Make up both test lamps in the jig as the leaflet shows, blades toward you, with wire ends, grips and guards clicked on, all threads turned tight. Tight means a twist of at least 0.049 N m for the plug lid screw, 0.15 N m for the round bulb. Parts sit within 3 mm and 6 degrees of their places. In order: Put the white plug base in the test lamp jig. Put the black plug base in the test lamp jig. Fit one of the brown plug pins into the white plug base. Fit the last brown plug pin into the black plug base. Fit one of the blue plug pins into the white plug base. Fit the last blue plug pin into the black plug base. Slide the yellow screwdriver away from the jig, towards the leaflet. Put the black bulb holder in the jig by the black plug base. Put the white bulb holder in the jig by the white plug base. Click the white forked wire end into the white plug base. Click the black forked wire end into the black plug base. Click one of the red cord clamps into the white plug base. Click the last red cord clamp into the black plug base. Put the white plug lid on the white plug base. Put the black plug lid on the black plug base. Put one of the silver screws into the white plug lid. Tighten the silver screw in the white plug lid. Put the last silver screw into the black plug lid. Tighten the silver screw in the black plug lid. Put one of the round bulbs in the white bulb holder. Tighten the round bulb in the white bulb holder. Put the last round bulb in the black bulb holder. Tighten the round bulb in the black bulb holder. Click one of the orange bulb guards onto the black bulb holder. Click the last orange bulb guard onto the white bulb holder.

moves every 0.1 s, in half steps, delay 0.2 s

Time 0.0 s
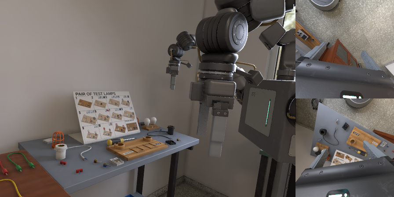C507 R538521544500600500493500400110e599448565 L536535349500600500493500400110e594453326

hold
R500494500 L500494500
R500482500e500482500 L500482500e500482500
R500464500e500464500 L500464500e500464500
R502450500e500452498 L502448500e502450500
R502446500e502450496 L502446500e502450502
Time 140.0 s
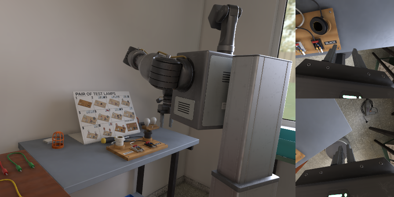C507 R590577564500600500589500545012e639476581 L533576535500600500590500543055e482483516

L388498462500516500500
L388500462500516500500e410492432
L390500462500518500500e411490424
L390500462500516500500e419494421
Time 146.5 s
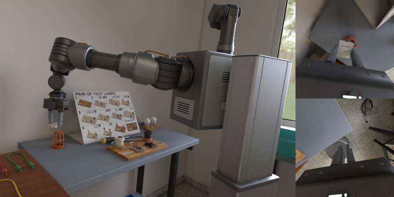C507 R590577564500600500589500545012e639476581 L395576492499600501598501481039e423490440

L619502503498472498500
L618502505498474498500
L618502505500474498500e502486514
L620502505500472498500e504480529
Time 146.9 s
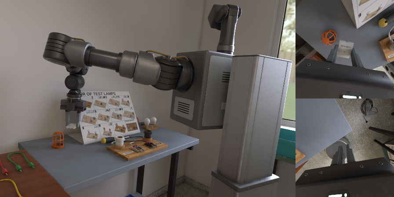C507 R590577564500600500589500545012e639476581 L417575490499600500600501500039e422488432

L620500505499472496500e505480539
L622502505499472496500
L618502505498472498500
L618504505498472498500
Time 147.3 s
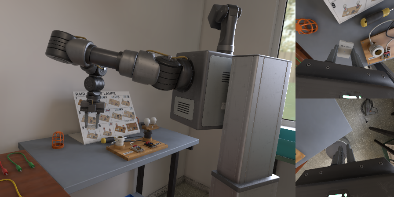C507 R590577564500600500589500545012e639476581 L441575491499600501598501518039e423485437

L618502505498474498500
L620502505498474498500e530484602
L620504505500472498500e542484614
L616512504500472498500
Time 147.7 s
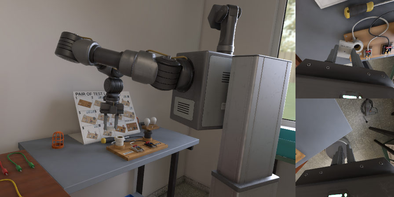C507 R590577564500600500589500545012e639476581 L464575492499600500593501537039e426484452

L612524504498472498500
L590542503498474498500
L566558502500474498500
L536558500500472500500
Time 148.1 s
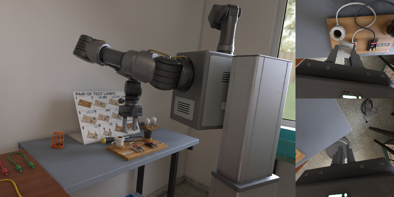C507 R590577564500600500589500545012e639476581 L487577493500600500584500554039e435482476

L516550500500474500500
L506534499500478500500
L502522498500484500500
L500512500
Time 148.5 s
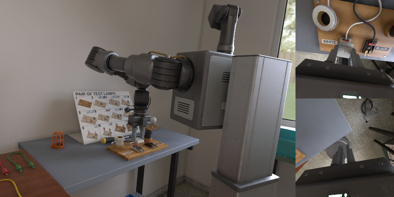C507 R590577564500600500589500545012e639476581 L496588494500600500573500568039e442492488

L500508500
hold
hold
hold
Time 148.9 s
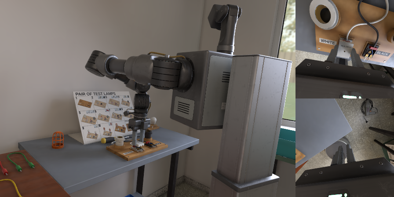C507 R590577564500600500589500545012e639476581 L497591494500600500568500573039e442496489

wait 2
L500506502
L498512502e502506502
L498518500
L500516500
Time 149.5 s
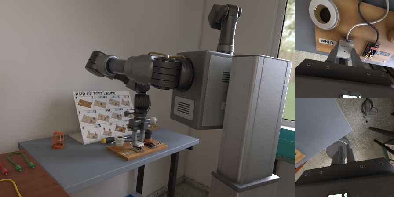C507 R590577564500600500589500545012e639476581 L497592494500600500568500573039e443496489

L500514500
L500510500502498500500
hold
hold
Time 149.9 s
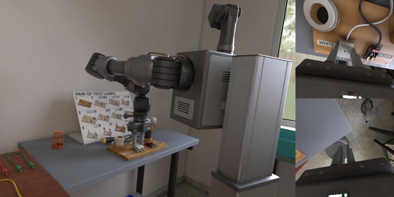C507 R590577564500600500589500545012e639476581 L496595494500600499568501573039e443499489

L500502500
hold
hold
L500500500
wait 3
L500500500500500500511
hold
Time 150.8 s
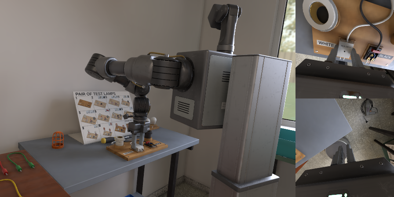C507 R590577564500600500589500545012e639476581 L496595494500600500567500574039e442499489

hold
hold
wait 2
L500484500
L500466500
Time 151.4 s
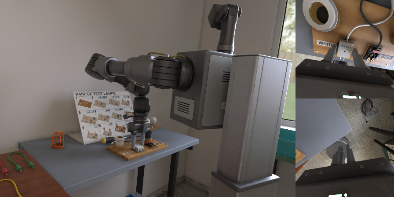C507 R590577564500600500589500545012e639476581 L496596494500600500567500574050e442499489

L500454500
L500456498
L500466498
L500478500
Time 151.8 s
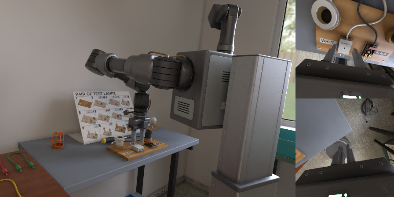C507 R590577564500600500589500545012e639476581 L496589494500600500567500574050e442494489

L500488500
L500496500
hold
hold
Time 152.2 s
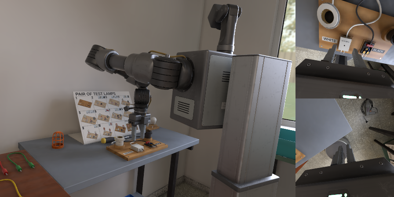C507 R590577564500600500589500545012e639476581 L496585494500600500567500574050e442489488

B500500503
B500500510
B500500522
L498500498 B500500535
B500500546
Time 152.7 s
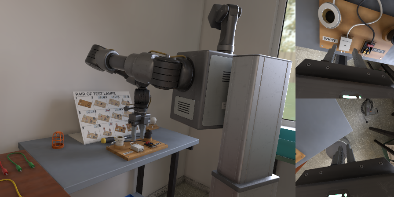C507 R589577564500600500589500546012e638476581 L496585493500600500567500575050e442489487

R496500498 B500500556
R496500500 L498500498 B500500564
B500500571
B500500576
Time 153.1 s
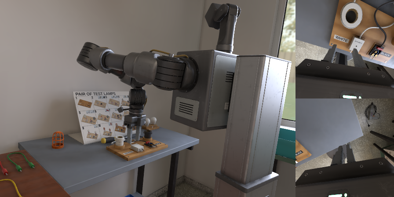C507 R573577564500600500583500556012e620476587 L490585482500600500557500582050e438489469

B500500579
L500500498 B500500581
R500498498 B500500579
B500500577
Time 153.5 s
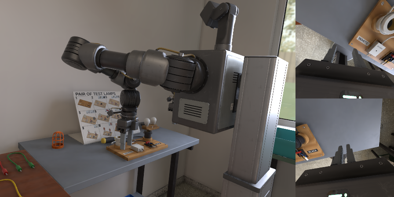C507 R547577559500600500568500573012e587476592 L484585461500600500537500593050e436489436

B500500574
B500500570
B500500561
B500500553
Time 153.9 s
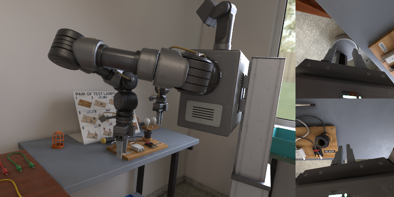C507 R522577548500600500550500587012e554476589 L483585438500600500515500599050e441489403

B500500543
R502500502 B500500532
L500498504 B500500520
R502500502
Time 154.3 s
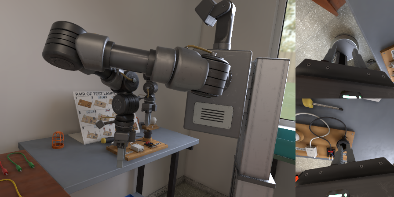C507 R505577536500600500534500594012e528476581 L485585421500600500498500600050e451489378

R504500502
L502500502
hold
hold
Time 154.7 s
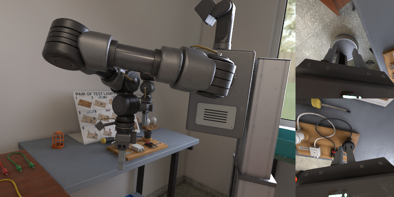C507 R503577534500600500532500595012e526476581 L486585419500600500496500600050e452489376

hold
R505500527500522500540
R509500558500548500540
R515500589500578500540
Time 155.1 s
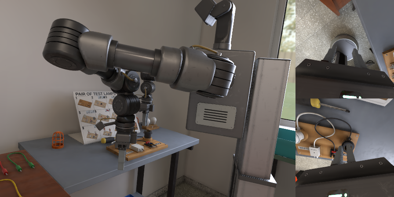C507 R503577534500600500532500595012e526476581 L486585419500600500496500600050e452489377

R519500607500598500528
R522500614500608500500e594510556
R520500613500610500500e589508545
R520498615500614500500
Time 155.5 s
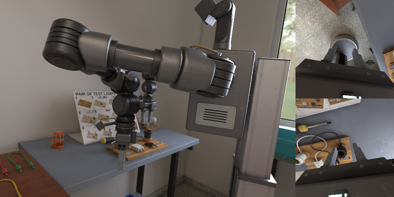C507 R506577550500600500572500569056e539478591 L486585419500600500496500600050e452489377

R518498613500612500500
R520500613502610500500
R520500615502610498500e560516520
R520500615500612498500e553514515
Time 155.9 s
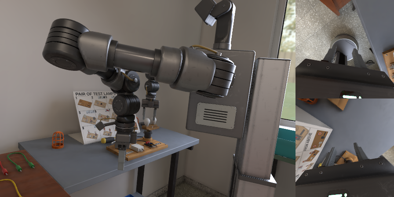C507 R509576573500600500600500497056e558481600 L486585419500600500496500600050e452489377

R518500615500612500500e545514512
R518500613502610500500e533514508
R516502615502610500500
R508508614502610500500
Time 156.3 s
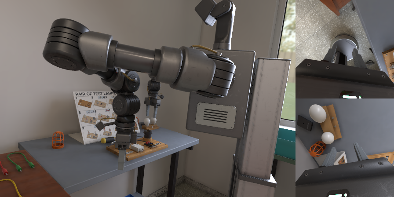C507 R513577596500600499569499428056e569484603 L486585419500600500496500600050e452489377

R494518610502612500500
R468532599502612498500
R445546582500610500500
R434556560502610500500e400544477
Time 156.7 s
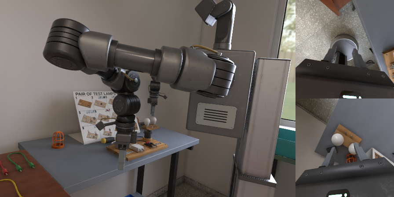C507 R515578619500600500498500400056e570488604 L486585419500600500496500600050e452489377

R440560543502610500500e405554472
R455554525502610500500e425554472
R470548512502610500500
R485534504502590500500
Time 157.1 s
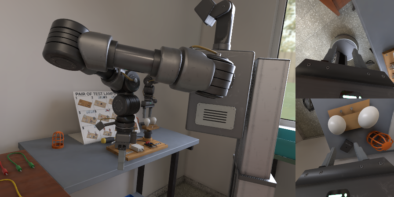C507 R505588633501600499429500430056e552497600 L486585419500600500496500600050e452489377

R494524501502568500500
R498514500502536502500
R498508498500512502500
hold
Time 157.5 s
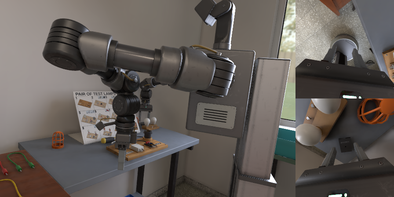C507 R501596635501600500401501487056e544505596 L486585419500600500496500600050e452489377

R498500500
hold
hold
hold
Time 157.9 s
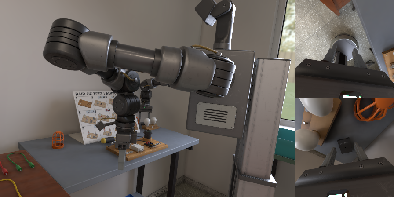C507 R501597635500600500400500492056e544506596 L486585419500600500496500600050e452489377

R500510504500498500500
R499520506500496498500
R497524506
R498518502
R500512500
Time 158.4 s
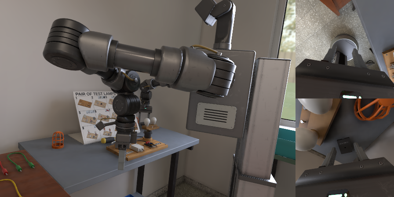C507 R501599635500600500400500491056e542508595 L486585419500600500496500600050e452489377

R502508500
hold
hold
hold
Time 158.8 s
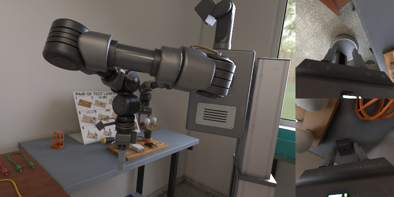C507 R501602636501600500400501490056e540510594 L486585419500600500496500600050e452489377

hold
hold
R500498498
hold
hold
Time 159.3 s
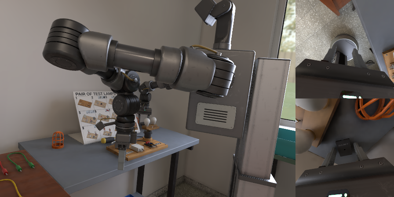C507 R501602636501600500400501490056e540510594 L486585419500600500496500600050e452489377

hold
R500500500500500502460
R500500500500500500460
R500500500500500500460
R500500500500500500460
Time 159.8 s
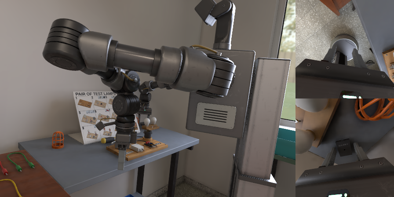C507 R500602635500600500400500490056e541510594 L486585419500600500496500600050e452489377

R500500500500500500490
R500500500500500500490
R500484498500492500490
R502458498500478500500
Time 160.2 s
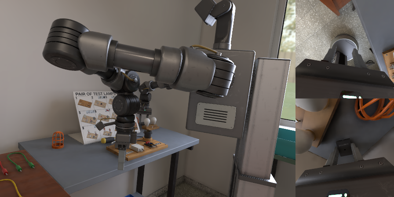C507 R500602635500600500400500490039e541510594 L486585419500600500496500600050e452489377

R501426490500458500500
R503402478500438500500
R506398454500426500500e556414523
R509410431500420500500
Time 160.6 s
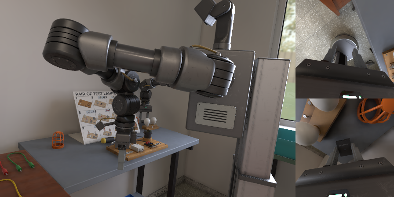C507 R500594635500600500403500476039e544504596 L486585419500600500496500600050e452489377

R512436407500420498500
R511464393498420498500
R510484384498422498500
R511492380498422500500
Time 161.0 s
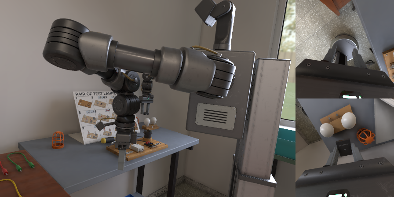C507 R502577622500600501429501430039e556490601 L486585419500600500496500600050e452489377

R511494378498420500500e512484501
R513494379498420498500
R513496379498420498500
R511496376498420498500
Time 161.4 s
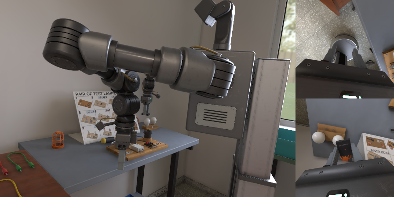C507 R504574599499600501476501403039e562487602 L486585419500600500496500600050e452489377

R511496378498422500500
R511496378498420500500e452482480
R511494380498422498500
R511494378498422498500
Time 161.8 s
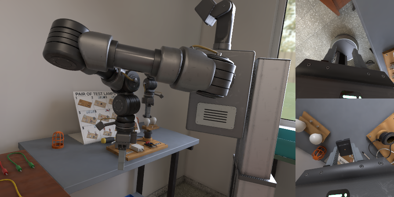C507 R507573572499600501538501407039e555483599 L486585419500600500496500600050e452489377

R511496376498420498500
R511496378498420500500
R511494378498422500500e409480440
R513494379500422498500e399478425
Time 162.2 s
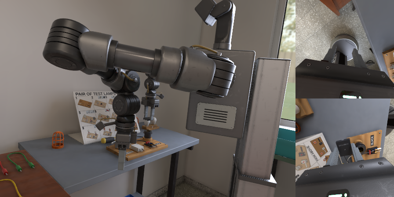C507 R508572551500600501576501435039e544481594 L486585419500600500496500600050e452489377

R511504380500420498500e396490416
R510524384498420498500e398512411
R510548404498422500500
R506568432498422500500
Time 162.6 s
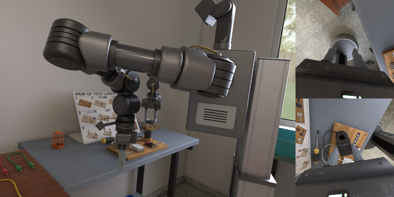C507 R511571528500600501599500485039e525477580 L486585419500600500496500600050e452489377

R505574460498422500500
R502566480500422500500
R501548494500430502500
R500532498500444502500
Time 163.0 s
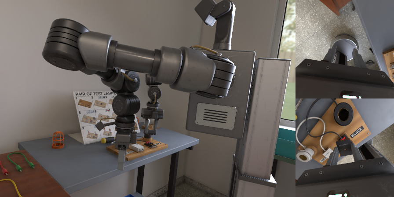C507 R512583512501600500592499539039e510488567 L486585419500600500496500600050e452489377

R502518500500464500500
R502510500
R500506500500496500500
hold
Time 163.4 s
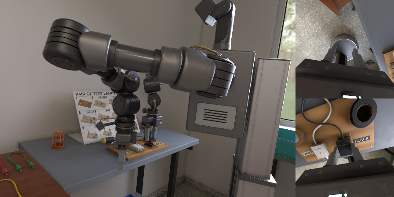C507 R512591511500600500569500572039e508496566 L486585419500600500496500600050e452489377

hold
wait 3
R502504500
R504510500
R504516500500498500500
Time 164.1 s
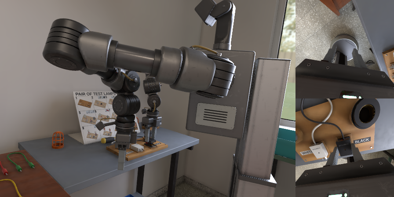C507 R512591511500600500568500573039e508497566 L486585419500600500496500600050e452489377

R502516500
R500514500e496506500
R500510500
R500506500
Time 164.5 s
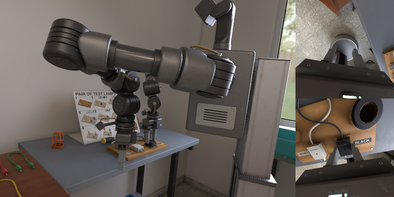C507 R513594512500600500567500574039e508500566 L486585419500600500496500600050e452489377

hold
hold
hold
hold
R500500500500500500511
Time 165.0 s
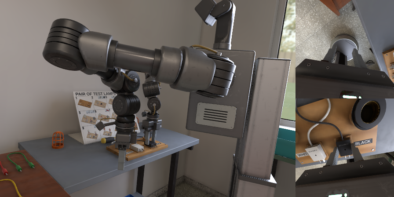C507 R513595512500600500567500574039e508500566 L486585419500600500496500600050e452489377

hold
hold
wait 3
R502474502500518500500
R501446510500538500500
